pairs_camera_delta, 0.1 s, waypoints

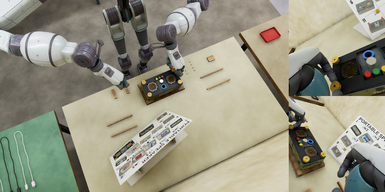R -140 -67 1068, 1 31 95, 85 50 -17, 15, tips 24 34 133, 26 83 135, 9 55 92. L 177 -153 1216, 4 32 95, -63 -73 27, 10, tips 26 -36 132, 26 -78 135, 9 -55 90. Base. Camera 1185, -1 -31 -95

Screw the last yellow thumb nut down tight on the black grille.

R: position x=+0 y=+0 z=+0 grip=+1 thumb thumb_x=+0 thumb_y=+0 thumb_z=+0 index index_x=+1 index_y=+1 index_z=+0 middle middle_x=+0 middle_y=-1 middle_z=-1 | L: position x=+0 y=+0 z=+0 grip=-10 thumb thumb_x=-4 thumb_y=-5 thumb_z=-1 index index_x=+3 index_y=+6 index_z=-2 middle middle_x=+0 middle_y=+0 middle_z=+0 | base forward=+0 left=+0 turn_left=+0.0
